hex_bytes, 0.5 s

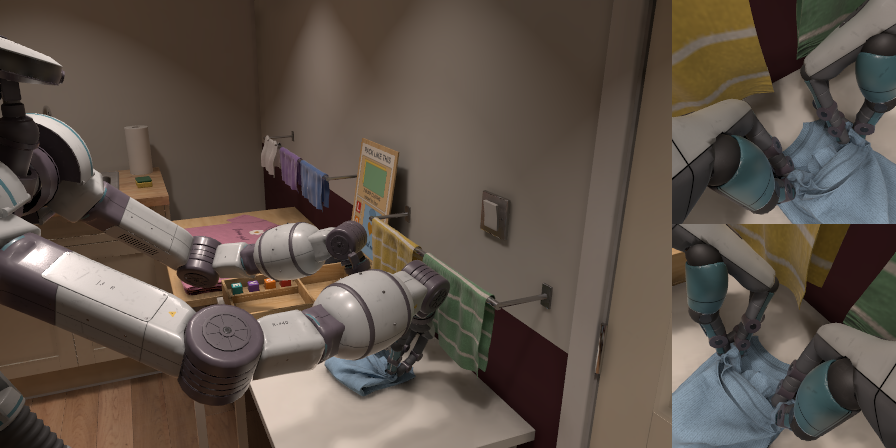R 123 700 1114, -43 90 -5, 60 32 73, 0, tips 17 46 153, 29 62 155, 6 63 154. L 77 697 1216, -25 91 -34, -94 -31 -14, 0, tips 20 -47 153, 32 -62 155, 6 -60 152. Base. Camera 1543, 0 31 95, 100 1 0

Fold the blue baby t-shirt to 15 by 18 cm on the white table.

80B8117B0800800800D6C7DC60C89B8119C78787F29498438097F77AD800800800DAF7D7A118938206208787F76EE831800800800
